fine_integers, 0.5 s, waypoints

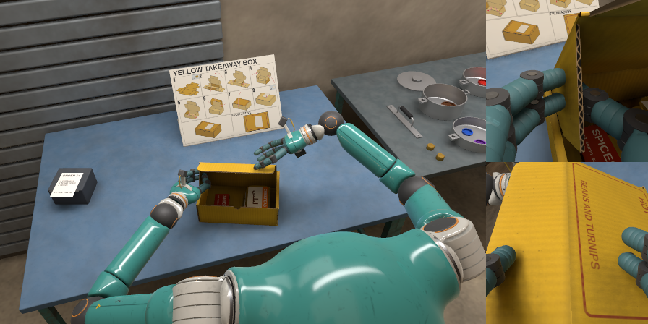R 545 9 224, 6 89 -46, 87 -27 -42, 86, tips 0 -52 146, 12 52 147, -12 51 147. L 601 187 148, 82 -51 -26, -53 -85 0, 0, tips 0 8 145, 12 -8 146, -12 -8 146. Base. Camera -307 228 1029, 72 -14 -68, -22 -98 -3
54521,928,22448,-18515,-10388,-7028,8639,0,-5181,14572,1151,5219,14701,-1152,5118,14704,60146,18683,14820,21653,-6176,16647,0,0,841,14529,1152,-829,14649,-1152,-767,14649,0,0,0

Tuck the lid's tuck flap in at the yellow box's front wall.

53923,1101,20981,-18558,-12570,-9462,8191,0,-4870,14569,1151,4727,14648,-1151,4517,14683,60144,18621,14787,21660,-6196,16620,0,0,-58,14030,1151,-123,14432,-1152,-313,14466,-9,-1,1
